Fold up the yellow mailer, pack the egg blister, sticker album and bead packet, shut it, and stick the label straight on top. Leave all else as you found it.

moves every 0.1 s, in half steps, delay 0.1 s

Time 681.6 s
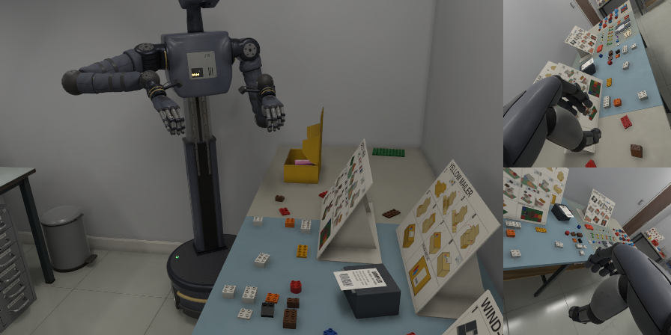C521 R431596597514597481556476421067t515506625i521588625m504588625r487589621l472590609e330556641 L515609636505595469484531594035t515478624i521428625m504428625r487427621l473426609e510623733

B500500497
B500500487
B500500473
R496500500 B500500459
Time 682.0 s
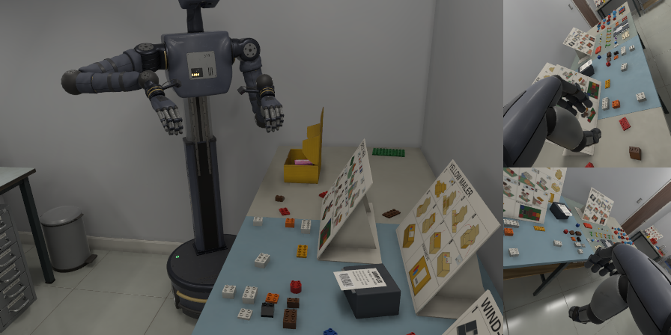C521 R428596597513597480554476419067t515506625i521588625m504588625r487589621l472590609e329556642 L513609634504595469486531594035t515478624i521428625m504428625r487427621l473426609e510623732

B500500447
R496500500500502500500 L494498499 B500500437
B500500430
B500500426
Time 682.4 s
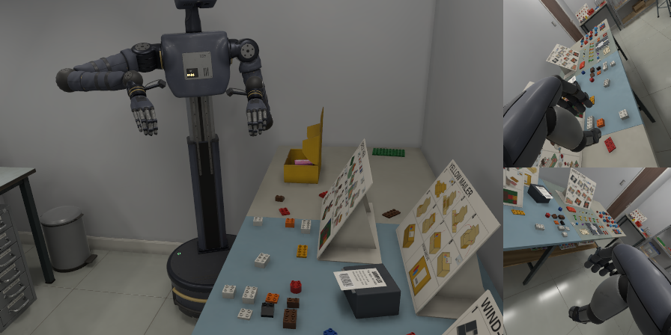C521 R405596600510597478539476411067t515506625i521588625m504588625r487589621l472590609e316556659 L495609622499595469502531595035t515478624i521428625m504428625r487427621l473426609e509623721

B500500425
B500500428
R498500501 B500500433
B500500440
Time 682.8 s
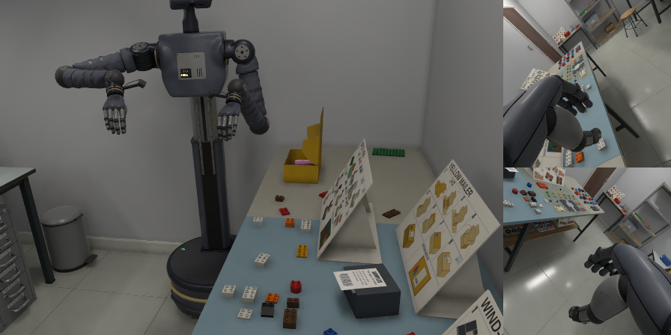C521 R376596610505597477519476405067t515506625i521588625m504588625r487589621l472590609e303556687 L469609612493595470522531592035t515478624i521428625m504428625r487427621l473426609e504623704

R503500501 B500500450
B500500462
B500500476
R503498498 L504502500 B501500490
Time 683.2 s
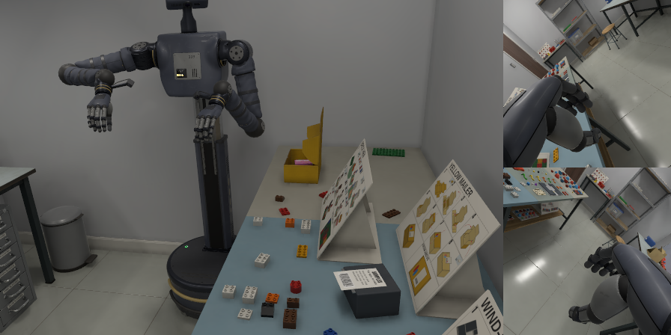C521 R359597619502597476505476403067t515506625i521588625m504588625r487589621l472590609e297556707 L451609608489595471535531588035t515478624i521428625m504428625r487427621l473426609e499623694

R503498498500498500500 B508500499
B520500501
L501502494 B535500501
R497506488 B547500500
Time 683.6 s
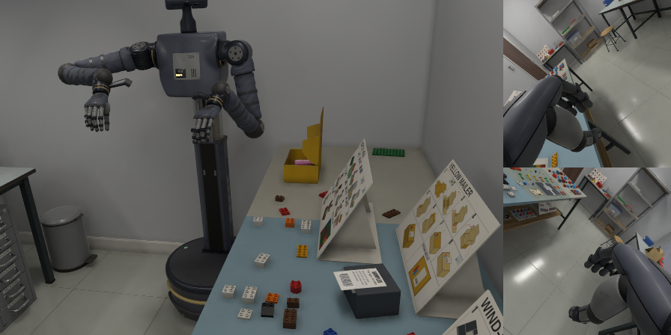C521 R358595616502597475505475403067t515506625i521588625m504588625r487589621l472590609e296556706 L450608604488595471536532588035t515478624i521428625m504428625r487427621l473426609e498623689

B555500500
B559500499
B560500499
B556500499
